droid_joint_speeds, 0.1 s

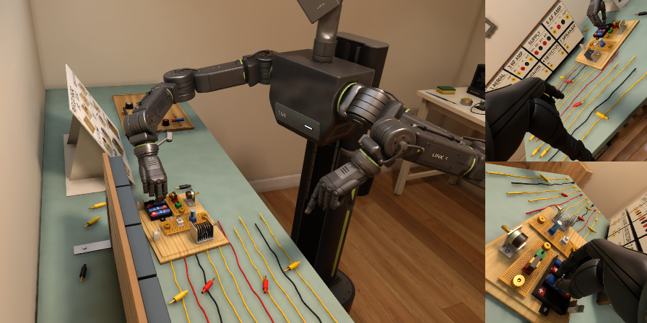R joints 78 26 -84 72 104 -59 -44, 583 -38 54, 0 0 -100, 16 99 0, 1, tips 13 33 103, 20 47 105, 5 46 105, -8 34 54, -18 33 49. L joints 127 105 -110 130 92 -71 2, 378 361 182, 0 0 -100, -91 42 0, 60, tips 13 11 103, 13 -88 104, 5 -36 62, -9 -33 56, -18 -33 51. Torso joints 646. Base. Camera 1000 785 679, -57 -67 -48, -78 62 8

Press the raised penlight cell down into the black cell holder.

[-0.09, 0.00, 0.00, -0.01, -0.04, 0.06, -0.04, 0.95, 0.000, 0.000, 0.000, 0.000, 0.000, 0.000, 0.000, 0.000, 0.000, 0.000, 0.000, 0.000, 0.000, 0.000, 0.000, 0.00, 0.01, 0.00, 0.01, 0.00, 0.00, 0.00, 0.25, 0.000, 0.000, 0.000, 0.000, 0.000, 0.000, 0.000, 0.000, 0.000, 0.000, 0.000, 0.000, 0.000, 0.000, 0.000, 0.000, 0.000, 0.000, 0.00]
